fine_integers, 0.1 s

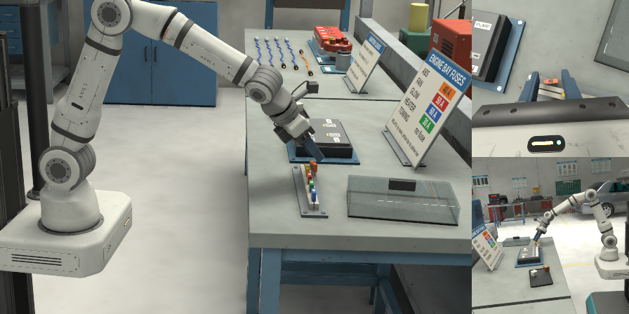R 664 44 66, 56 27 -79, 43 -90 0, 37. Base. Camera 668 -1501 607, -12 93 -34, 99 14 3
66436,4438,6568,-27710,-6197,-9530,3652,0,0,0

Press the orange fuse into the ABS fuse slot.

66393,4459,6353,-27674,-6193,-9611,3652,1,0,0
